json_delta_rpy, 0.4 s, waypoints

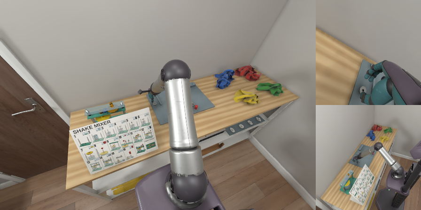R 686 -92 98, -1 1 -100, 99 -16 -1, 34, tips 15 22 124, 24 71 126, 6 71 125, -10 40 66, -22 39 59. Base. Camera 16 124 833, 61 -24 -75, -37 -93 0

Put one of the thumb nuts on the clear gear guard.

{"arm": {"position": {"x": 4.8, "y": -27.4, "z": -46.7}, "rotation": {"roll": -0.2, "pitch": -0.5, "yaw": -0.7}, "thumb": {"thumb_x": 0.1, "thumb_y": -0.8, "thumb_z": 0.3}, "index": {"index_x": 0.0, "index_y": 0.2, "index_z": 0.0}, "middle": {"middle_x": -0.1, "middle_y": -0.4, "middle_z": -0.5}, "ring": {"ring_x": 0.0, "ring_y": 0.1, "ring_z": -0.1}, "little": {"little_x": 0.3, "little_y": -0.2, "little_z": 0.6}}, "base": {"forward": 0.0, "left": -0.1, "turn_left": 0.0}}
